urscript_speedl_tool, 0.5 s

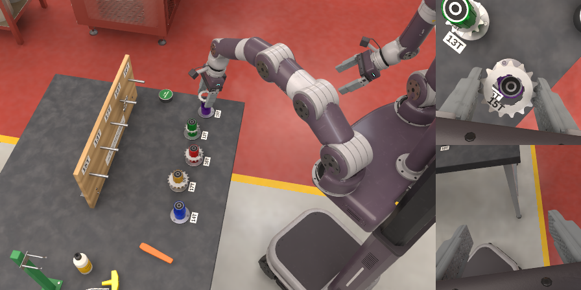R 449 1037 1002, -71 70 4, 7 2 100, 94. L -16 1159 1016, -24 96 -10, -34 1 94, 63. Base. Camera 1252, 2 82 57, 100 -3 0

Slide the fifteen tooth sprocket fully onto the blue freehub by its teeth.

speedl(in_tool([0.000, -0.001, 0.000, 0.00, 0.00, 0.00]), a=5) # right
rq_move(0) # right
speedl(in_tool([0.111, -0.187, -0.002, 0.01, -0.01, 0.01]), a=5) # left
rq_move(110) # left
set_base([0.000, 0.000, 0.000])
